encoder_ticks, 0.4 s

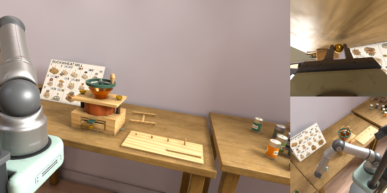R joints -42 55 16 99 -63 77 158, 441 273 30, 42 -69 -59, 86 52 0, 30. Torso joints 518. Base. Camera -475 -470 499, 94 16 -30, 20 -98 10
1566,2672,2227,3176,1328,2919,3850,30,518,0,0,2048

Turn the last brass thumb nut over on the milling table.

1564,2685,2223,3172,1325,2914,3856,0,518,0,0,2048
